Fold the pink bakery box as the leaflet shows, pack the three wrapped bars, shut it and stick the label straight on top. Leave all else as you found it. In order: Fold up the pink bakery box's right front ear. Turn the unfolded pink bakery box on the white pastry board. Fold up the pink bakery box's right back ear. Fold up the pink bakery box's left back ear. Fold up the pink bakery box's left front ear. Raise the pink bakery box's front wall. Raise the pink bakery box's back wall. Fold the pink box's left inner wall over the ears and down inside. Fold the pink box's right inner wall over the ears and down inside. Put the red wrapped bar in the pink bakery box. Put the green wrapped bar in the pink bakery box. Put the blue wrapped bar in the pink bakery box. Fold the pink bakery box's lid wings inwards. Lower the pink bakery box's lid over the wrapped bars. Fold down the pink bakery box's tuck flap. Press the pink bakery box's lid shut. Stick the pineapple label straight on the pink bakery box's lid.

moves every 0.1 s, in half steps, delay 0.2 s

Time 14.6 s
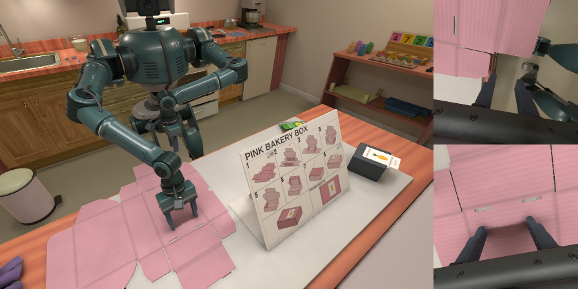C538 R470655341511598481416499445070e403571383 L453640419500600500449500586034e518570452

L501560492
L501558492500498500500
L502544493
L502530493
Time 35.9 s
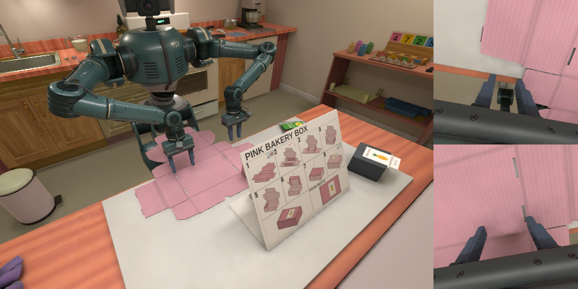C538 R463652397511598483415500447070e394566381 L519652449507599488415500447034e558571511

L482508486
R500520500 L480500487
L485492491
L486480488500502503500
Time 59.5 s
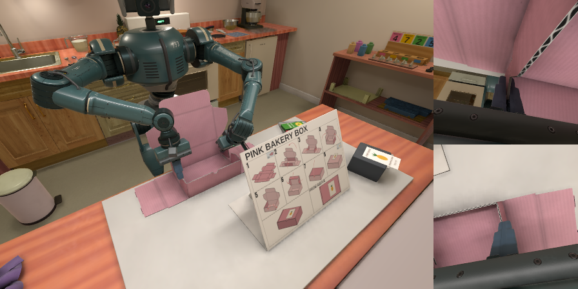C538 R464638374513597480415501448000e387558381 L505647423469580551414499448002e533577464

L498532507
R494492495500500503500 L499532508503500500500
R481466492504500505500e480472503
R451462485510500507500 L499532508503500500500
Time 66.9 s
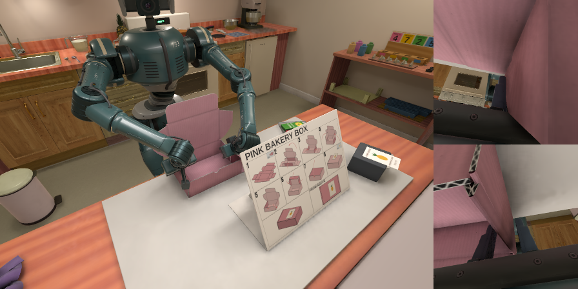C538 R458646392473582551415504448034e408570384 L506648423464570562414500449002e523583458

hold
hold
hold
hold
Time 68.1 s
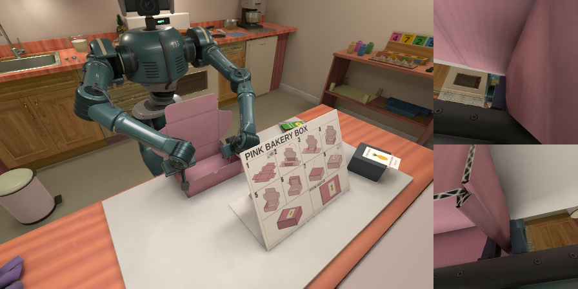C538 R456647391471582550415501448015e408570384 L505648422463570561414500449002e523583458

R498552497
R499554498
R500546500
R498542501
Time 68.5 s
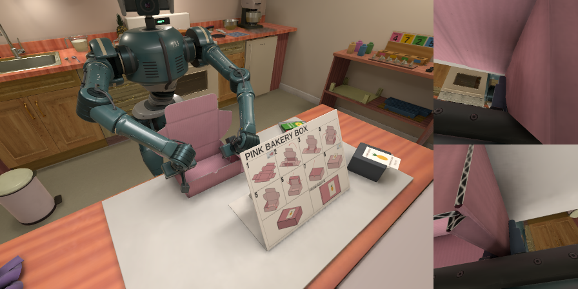C538 R456649390470581550415500448012e409572385 L506648422463570561414500449002e523583458

hold
hold
R498536504
hold
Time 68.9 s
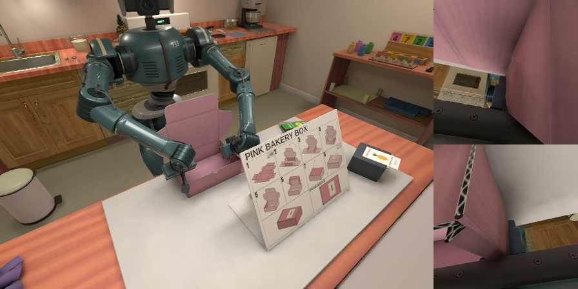C538 R456651390471583547415500447011e409572385 L506648422463570561414500449002e523584458

R498536504507502502507
hold
hold
R495532506
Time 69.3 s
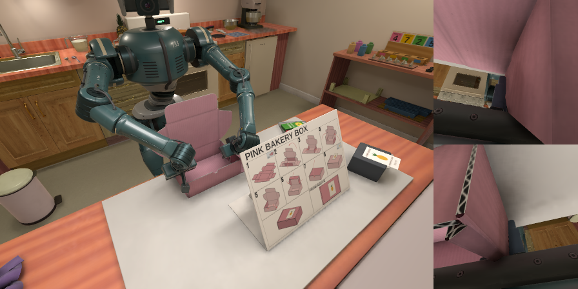C538 R456651390471584546415499447011e409572385 L506648422463570561414500449002e523584458

R492530506512500509500
hold
hold
hold
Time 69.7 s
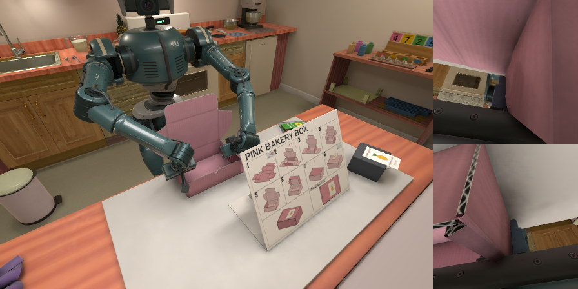C538 R457652390474586545414501448017e407572384 L506648422463570561414500448002e523583458

R492534506
R492536506
hold
hold
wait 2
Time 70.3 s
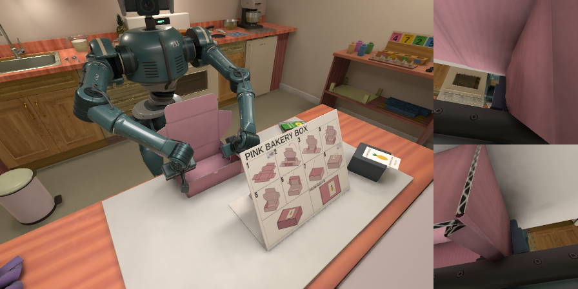C538 R457652390475586544414502449017e407572384 L506648423463570561414500448002e523583458

hold
R490520507514498512492 L499506506505500504532
R490508507 L499492506503500500500
R490508507 L504478502488500491500
L508462494472500484500
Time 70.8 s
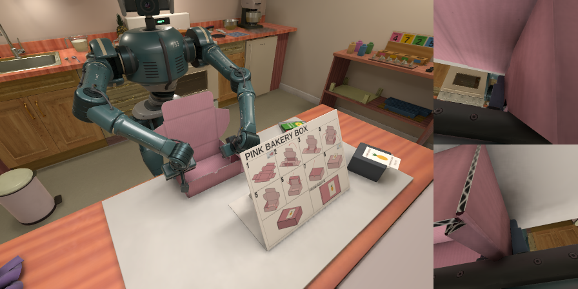C538 R457652390475586545414502448013e407571384 L505648423463570561414500448012e524583458

L511442489461500475500
L516424485451498469500
L535432503455498474500
L570466535469500483500
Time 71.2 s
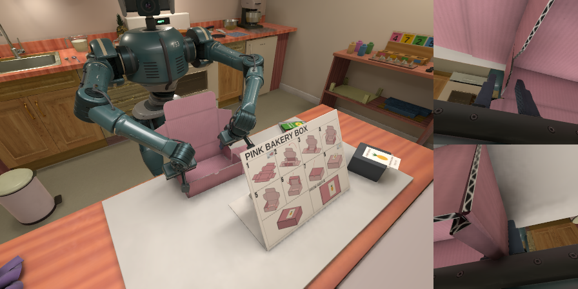C538 R457651390473585546414501448010e408571384 L507637422475587542414501448034e536572466

L594496557483502491500e557474597
L601510566490502493500
L601514566492500493500
L598516566494500495500
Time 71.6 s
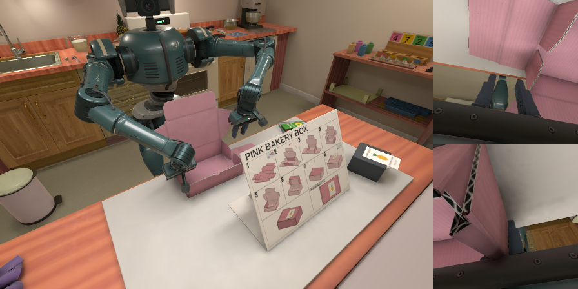C538 R457651390473585546415500448010e408572384 L520630429486596522415500448034e550560485

L589514560495500496500
L572512548495500496500
L549508531
L521504511
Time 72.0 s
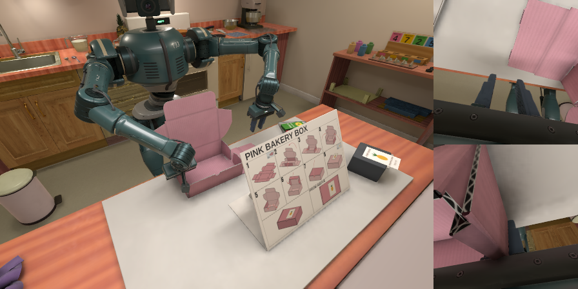C538 R457651390473584546415501448010e408572384 L544633445490598516415499448034e557560505

hold
hold
hold
hold
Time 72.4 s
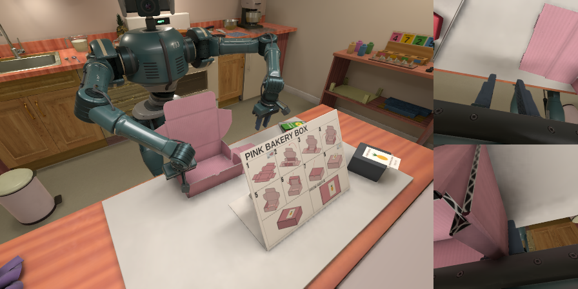C538 R457651390473584546415501448010e408572384 L548634447491598515415500448034e558561511

hold
L500504497
hold
hold
hold
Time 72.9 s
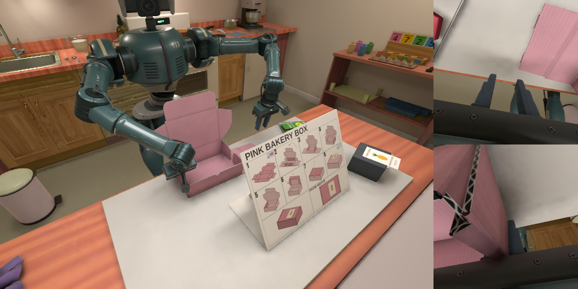C538 R457651390473584546415501448010e408572384 L548634447491598515415500448034e558561510

R491516505 L504536492500502500500
L507568487500504500500e497520477
R492518503 L509582485500504500500
L509576485500504500500
L507562490500504500500
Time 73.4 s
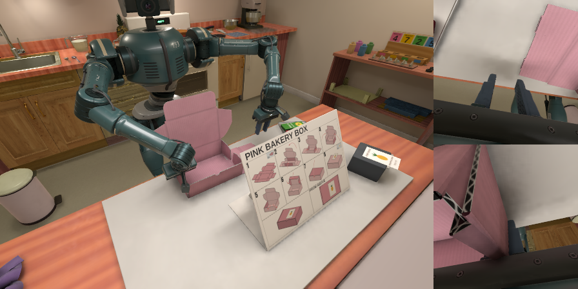C538 R457651390473584546415501448010e408572384 L548639446491598515414500449034e558563508

L503542490
L491522489
L483508485
L483500488500500503500
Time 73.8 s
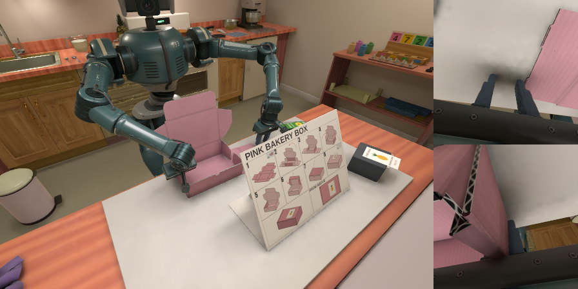C538 R457651390473584546415501448010e408572384 L550655444491598515413500451034e557569503

L488492491502500506500
L487478490505502509500
L483466488504502512500
L474458482504500515500
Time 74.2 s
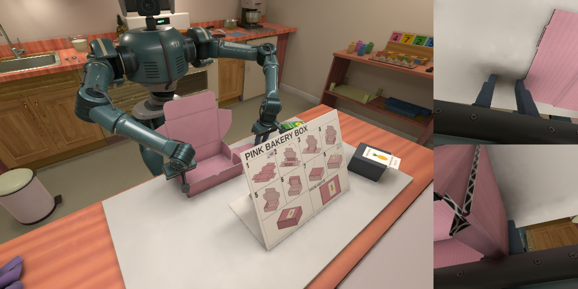C538 R457651390472584546415500448010e408572384 L549654443490598516413500451033e557569501

L467456477506500518500
L453458468505502526500
R495518506509500505500 L442466464503504533500
L432482461498504540500
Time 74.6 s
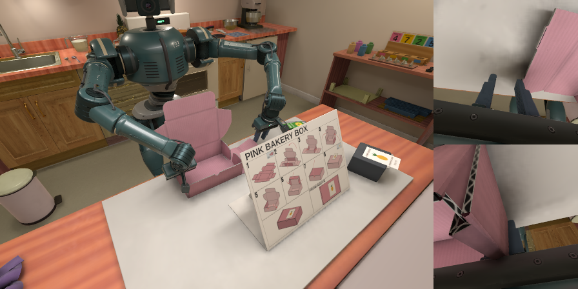C538 R456651390472584546415500448010e408572384 L546646442483596521413495451033e556567499

L430506461496504544500
L440528468496504541500
L458534474497504532500
L488550491506502508500
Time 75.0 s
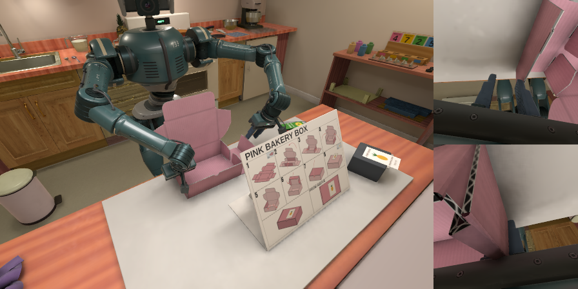C538 R456651389472584546415500448010e408572384 L534640435458588521416471454034e554570494

L514564505515502486500e483514468
L516546508511502484500
hold
hold
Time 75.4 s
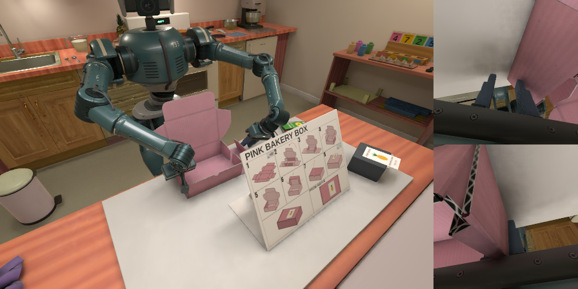C538 R456651389472584546415500448010e408572384 L530650433451583526418466454034e550577487

hold
hold
hold
L496498495502500503500
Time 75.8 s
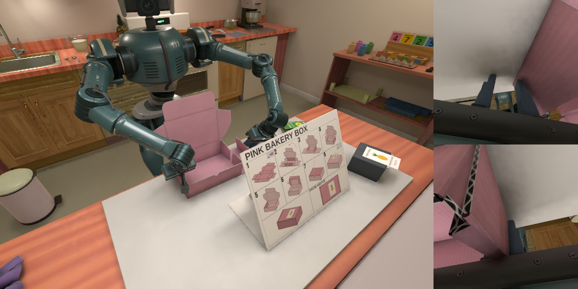C538 R456651389472584546415500448010e408572384 L531651433453584527417469454034e550577487

L494488492500500507500
L487472490497502512500
L481460485493502518500
L470456480493502523500
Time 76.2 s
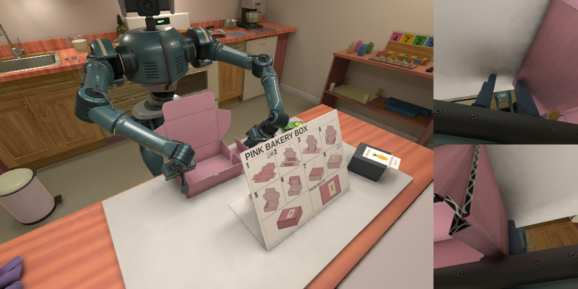C538 R456651389472584546415500448010e408572384 L530651433452583528418467454034e550577486

L461458475491502525500
L451462469496502518500
L444468467502502509500
L439478463507502500500
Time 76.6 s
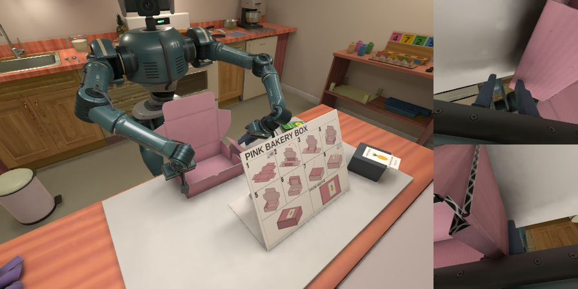C538 R456651389472584546415500448010e408572384 L525642430440576524423453458034e550577486

L436490463511502494500
L442504467511502491500
L452514474510502493500
L471514485
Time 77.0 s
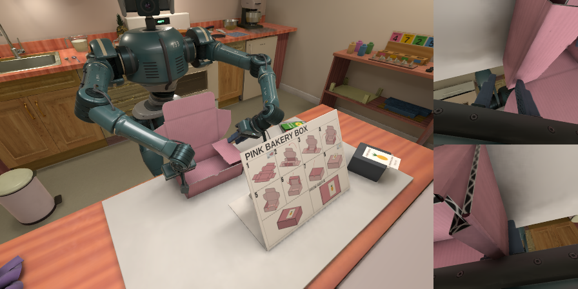C538 R456651389472584546415500448010e408572384 L513635422439574528423453457034e546575478

hold
hold
hold
L502516499507500487500
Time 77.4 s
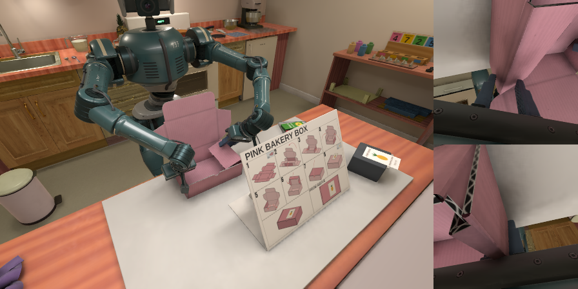C538 R456651389472584546415500448010e408572384 L506637419441575532421457456034e542576473

L502530499516500475500
L502538499522502466500
L503538498525502461500
L504532499522500463500
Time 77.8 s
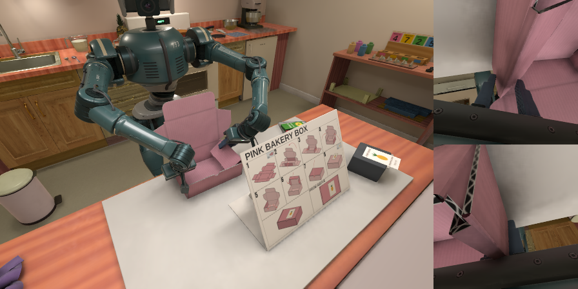C538 R456651389472584546415500448010e408572384 L505639419448578536418466454034e539576470

L507524500517498469500
L510516503510500480500
hold
hold
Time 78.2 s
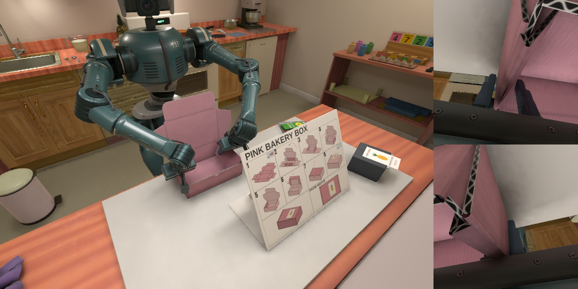C538 R456651389472584546415500448010e408572384 L505645419469582548413496451035e531575461

hold
hold
hold
hold
